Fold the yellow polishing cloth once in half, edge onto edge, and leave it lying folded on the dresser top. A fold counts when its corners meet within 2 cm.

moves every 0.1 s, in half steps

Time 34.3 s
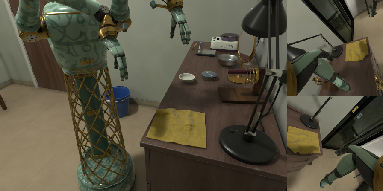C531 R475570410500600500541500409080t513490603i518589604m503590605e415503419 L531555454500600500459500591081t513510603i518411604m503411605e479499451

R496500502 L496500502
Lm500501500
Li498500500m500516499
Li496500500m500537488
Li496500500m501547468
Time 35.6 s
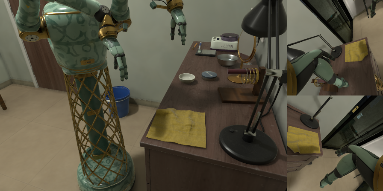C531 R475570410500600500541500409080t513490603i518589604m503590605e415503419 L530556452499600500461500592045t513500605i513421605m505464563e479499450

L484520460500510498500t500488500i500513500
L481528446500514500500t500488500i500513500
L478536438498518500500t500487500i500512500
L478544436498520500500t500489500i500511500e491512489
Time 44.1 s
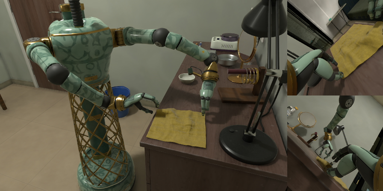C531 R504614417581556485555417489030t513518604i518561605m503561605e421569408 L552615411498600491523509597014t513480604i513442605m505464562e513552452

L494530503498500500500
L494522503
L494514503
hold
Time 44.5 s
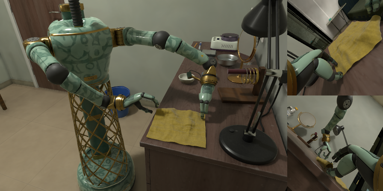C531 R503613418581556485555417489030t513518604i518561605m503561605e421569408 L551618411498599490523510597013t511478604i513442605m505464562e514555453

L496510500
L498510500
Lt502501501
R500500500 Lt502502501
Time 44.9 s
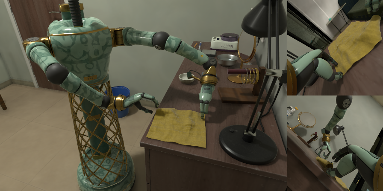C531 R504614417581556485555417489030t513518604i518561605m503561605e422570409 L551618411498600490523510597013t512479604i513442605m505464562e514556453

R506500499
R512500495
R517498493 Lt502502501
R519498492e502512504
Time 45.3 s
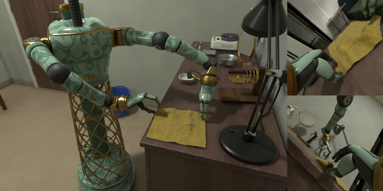C531 R507613416581556485555417489030t513518604i518561605m503561605e423570410 L552618411498600491523510597013t512479604i513442605m505464562e514556453

R521500492e503516506
R521500494e505516509
R520500496e505516509 Lt502503501
R516498497e503514506
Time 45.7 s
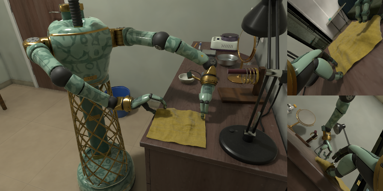C531 R512614415581556485555417489030t513518604i518561605m503561605e423573411 L552618411498600491523510597013t512479604i513442605m505464562e514556453

R512492501e504506504
R506486503e502498500 Lt503503501
R502484502e496494496
R500486502
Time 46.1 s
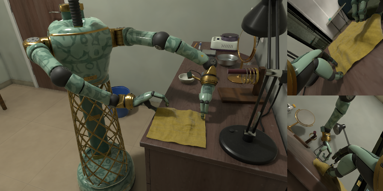C531 R513611415581556485555417489030t513518604i518561605m503561605e423573411 L552618411498600491523510597013t512479604i513442605m505464562e514556453

hold
Lt503504501
R498498500
hold
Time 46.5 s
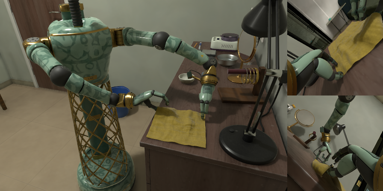C531 R513610415581556485555417489030t513518604i518561605m503561605e423573411 L552618411498600491523510597013t513479604i513442605m505464562e514556453

hold
R501500506500498500500
R503502514500496500500
R506502523500494500500 Lt503504501
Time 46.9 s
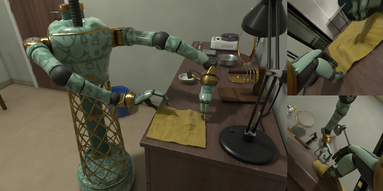C531 R514610417582556486555417490030t513518604i518561605m503561605e423573411 L552618411498600491523510597013t513479604i513442605m505464562e514556453

R507504529500492502500e507510509
R507506531500490502500e501516506
R505508531500490502500e499514506
R503510530500490502500 Lt503505501
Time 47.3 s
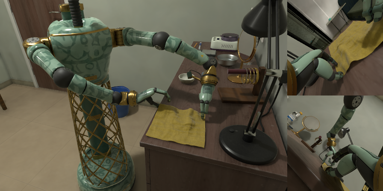C531 R516612424581558492557418495030t513518604i518561605m503561605e424575413 L552618411498600491523510597013t513479604i513442605m505464562e514556453

R503508530500490502500
R503506530500490502500e497516506
R501504530502492502500
R500502522502494500500
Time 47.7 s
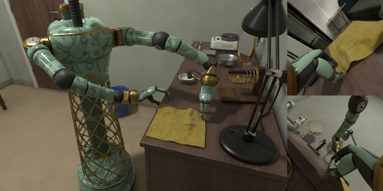C531 R517613431581559497559419498030t513518604i518561605m503561605e425578414 L552618411498600491523510597014t513479604i513442605m505464562e514556453

R501500516500494500500
R499500508
hold
R498500502
hold
Lt501502501i500501500
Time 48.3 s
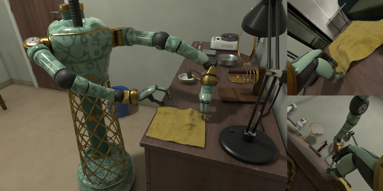C531 R517613432581559499559419499030t513518604i518561605m503561605e425578415 L552618411498600490523510597014t513479604i513442605m505464562e514556453

R490500501500502500500 L494508499t501496499i501505499
R478498504500504500500 L494504497t501491498i501509498m500500497
R461496505500506500500 L494504495t501487497i501512497
R445494503500508500500 L492502495t501492498i501506498
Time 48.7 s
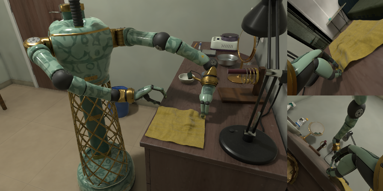C531 R511613433581559496559419497030t513518604i518561605m503561605e423577412 L552619410498600491523510597000t513470602i514453603m505464559e514556453

R432492498500508498500 Lt501493498i501506498m500500497
R426494491500510498500 L492498499t501495499i501505499
R425494485500512500500 L492498499t500496499m500500497
R425494481500512500500 L492498499t500496499i500504499m500500497
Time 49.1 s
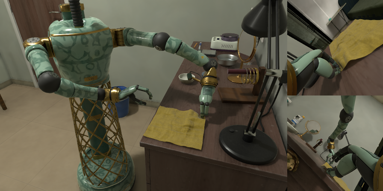C531 R495611430580559490558419492030t513518604i518561605m503561605e414575405 L551619409497600490523510597000t514466602i515456602m505464556e513556452

R428496475500510500500 L492498499t500495499i500504499
R428496471500510500500e446498475 L494498499i500504499m500500498
R431496468498512500500 Lt500494499i501505499m500499498
R433496466498512500500 Li501506498
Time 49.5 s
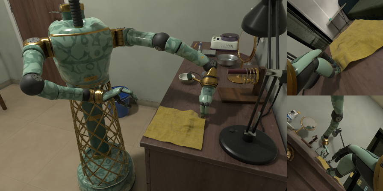C531 R480610423579559483558419487030t513518604i518561605m503561605e403574399 L551619408498599490523510597000t513465602i514456603m505463553e513557452

R435496466500510500500 L494496503t500493498
R437496466500510498500 L494490503i501507497
R445498469500510500500 L494482501500494498500
R454498472500508500500 L494474497500488498500
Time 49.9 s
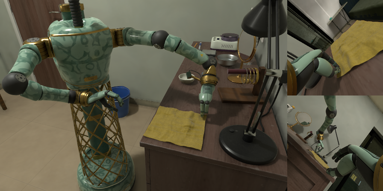C531 R468609415577559477557419483030t513518604i518561605m503561605e391571396 L551616408498600490520510597000t513465602i514456603m505462553e512554451

R468498481500506500500 L491462489500482500500t500503502i499497502m500501509
R485500493 L493470491498484500500t500501502i500498502
Lt500500502i500500502
Lt500497500i500503500
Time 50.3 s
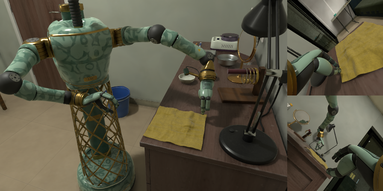C531 R465609413577559476556419482030t513518604i518561605m503561605e388570396 L550612406499599489512511599000t513466605i514454606m505464562e509548449

R498500502 L498500502t500498500m500500501
L498498502500502498500t500501500i500501500
L498498504t500507500i499494500
L498502504499506494500t500512500i499488500
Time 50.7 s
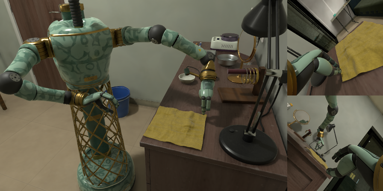C531 R465609413577559476556419482030t513518604i518561605m503561605e387570395 L551612407500599489514511599000t513469605i513453606m505464562e510548450

L500508504499510492500t500512500i499488500
L500512504499512490500
R500500502 L498516504499514488500i500496500
L496518504499516486500
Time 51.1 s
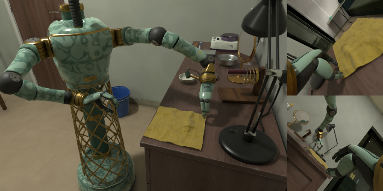C531 R465609413577559476556419482030t513518604i518561605m503561605e388570396 L552615407507599488524510597013t512479605i513443606m505464562e510550450

L494518503499518486500
L494516501499516486500
L494514501499512488500
L494510503501510492500
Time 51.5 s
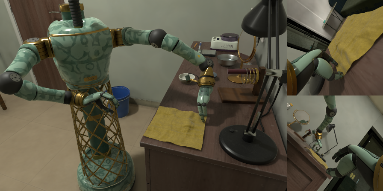C531 R465609413577559476556419482030t513518604i518561605m503561605e388570395 L551618407515598487535507593014t512479605i513442606m505464562e510552449

L496506504501508494500
L498506502
Lt501501500
hold
hold
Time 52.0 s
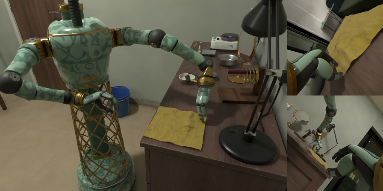C531 R465609413577559476556419482030t513518604i518561605m503561605e388570395 L551618407517598486538506592013t512479604i513442606m505464562e510553449

L498506502504500498500t501501500
L498508500506500499500
L498506500504500498500
hold
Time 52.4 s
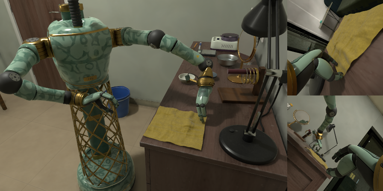C531 R465609413577559476556419482030t513518604i518561605m503561605e388570395 L551619407519598490539502592014t512480604i513442606m505464562e509553448

Lt502500500
hold
hold
L498506502504498500500t501500501
L498508502506498499500i499499499
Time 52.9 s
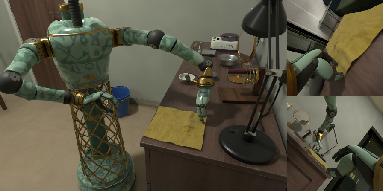C531 R465609413577559476556419482030t513518604i518561605m503561605e388570396 L551619407519598492538500592014t513480604i513443606m505464562e509553448

L498508502504500498500
hold
hold
Lt501497500i500501501
L501508506t501494499i501503500
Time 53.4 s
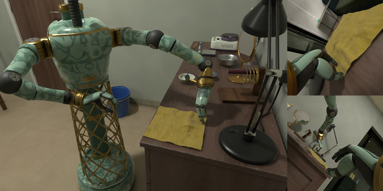C531 R465609413577559476556419482030t513518604i518561605m503561605e388570395 L551619407520598493538499592014t512480605i512442605m505464562e508553448

L501508508t501488497i501509498m500500498
L501508508t502484496i502514496m500500497
L501506508t501488497i502512497
L501504510t501493498m500500497
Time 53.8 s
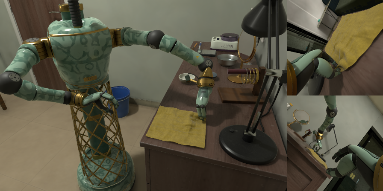C531 R465609413577559476556419482030t513518604i518561605m503561605e388570395 L552619407520598493539499592000t513466602i514453602m505464560e509553448

Lt501496499i501504499
L499504508t501496499i501505499m500500497
L499504508500498502500t501495499
L499504510i501506499m500500497
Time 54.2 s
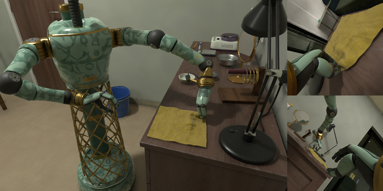C531 R465609413577559476556419482030t513518604i518561605m503561605e388570396 L552619408519598492538500592000t513465602i514453603m505464556e509553448

L499504508500500500500
L499504506500500500500t501494498i501507498m500500498
Li501507498m500499498
Lt501493498
Li501508498
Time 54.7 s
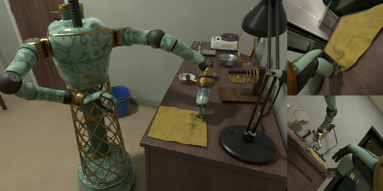C531 R465609413577559476556419482030t513518604i518561605m503561605e388570395 L552619408519598492538500592000t514465603i514453604m505463553e509553448

Li501508497
L499500506t501492497
L499492506i501509497
L498480502
L496470502t500495499i500505499
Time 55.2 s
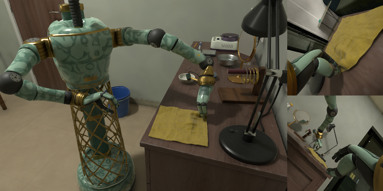C531 R465609413577559476556419482030t513518604i518561605m503561605e388570395 L553617408519598492538500592000t513466603i514454604m505463553e509551448

L494468501t500498500i500501500
L492472499i500502499m500500501
L494484499t500497499
L496494500
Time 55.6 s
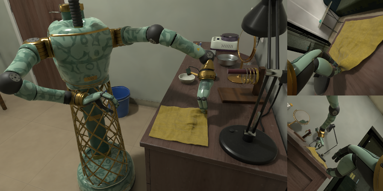C531 R465609413577559476556419482030t513518604i518561605m503561605e388570396 L552612408519598492538500592000t513466603i514453604m505463553e508548448

Lm500500501
hold
hold
hold
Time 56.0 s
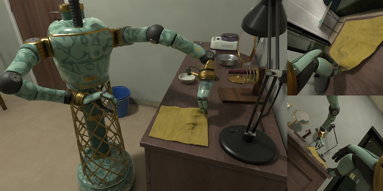C531 R465609413577559476556419482030t513518604i518561605m503561605e388570396 L552612408519598492538500592000t513466603i514453604m505463554e508548448

L494488497498496500500
L493476489496492500500
L488468475494490497500
L486466459492486497500
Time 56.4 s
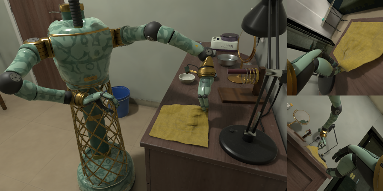C531 R465609413577559476556419482030t513518604i518561605m503561605e388570395 L551607403521597490532503595000t513466603i514453604m505463554e505545447

L481476446490482499500
L479488440490482499500
L481504440492482499500
L483514440490482497500
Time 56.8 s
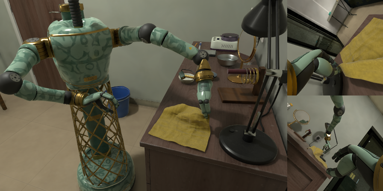C531 R465609413577559476556419482030t513518604i518561605m503561605e388570395 L548605389523596487519509598000t513466603i514453604m505463554e500546443

L483526444490482497500t501496499i501505499
L482534452490484499500t501494498i501506498m500500499
L485538463490486499500t501493498i501507498
L488538475492486497500t501492497i501508497
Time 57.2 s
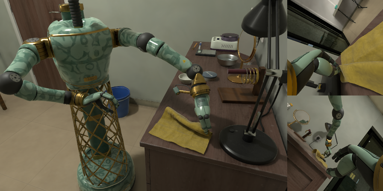C531 R465609413577559476556419482030t513518604i518561605m503561605e388570395 L546613379526595484507515599000t513465603i514454604m506463553e498553440

L491530485494490497500t501493498i501507498
L495518493496494500500t500497499i500503499
L496508502
L495502506m500500501
